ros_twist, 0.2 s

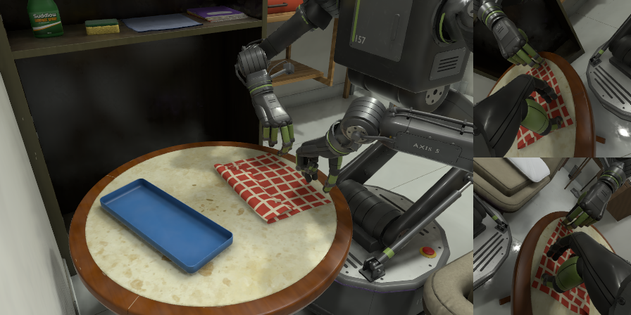R 329 -52 610, 1 1 -100, -1 100 1, 34, tips 15 23 124, 24 71 125, 7 72 126, -10 40 66, -21 39 60. L 335 124 608, 1 0 -100, 0 100 0, 34, tips 15 -22 124, 23 -72 125, 6 -72 125, -10 -40 66, -21 -40 59. Base. Camera 831 655 1087, -41 -76 -51, -88 48 -1

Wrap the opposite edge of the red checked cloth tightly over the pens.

right_twist: {linear: {x: -0.003, y: -0.002, z: -0.021}, angular: {x: 0.00, y: 0.02, z: -0.03}}
right_gripper: {position: 0.034}
right_thumb: {thumb_x: 0.000, thumb_y: 0.000, thumb_z: 0.000}
right_index: {index_x: 0.000, index_y: 0.000, index_z: 0.000}
right_middle: {middle_x: 0.000, middle_y: 0.000, middle_z: 0.000}
right_ring: {ring_x: 0.000, ring_y: 0.000, ring_z: 0.000}
right_little: {little_x: 0.000, little_y: 0.000, little_z: 0.000}
left_twist: {linear: {x: -0.004, y: 0.002, z: -0.018}, angular: {x: 0.00, y: 0.00, z: 0.00}}
left_gripper: {position: 0.034}
left_thumb: {thumb_x: 0.000, thumb_y: 0.000, thumb_z: 0.000}
left_index: {index_x: 0.000, index_y: 0.000, index_z: 0.000}
left_middle: {middle_x: 0.000, middle_y: 0.000, middle_z: 0.000}
left_ring: {ring_x: 0.000, ring_y: 0.000, ring_z: 0.000}
left_little: {little_x: 0.000, little_y: 0.000, little_z: 0.000}
cmd_vel: {linear: {x: 0.000, y: 0.000}, angular: {z: 0.00}}
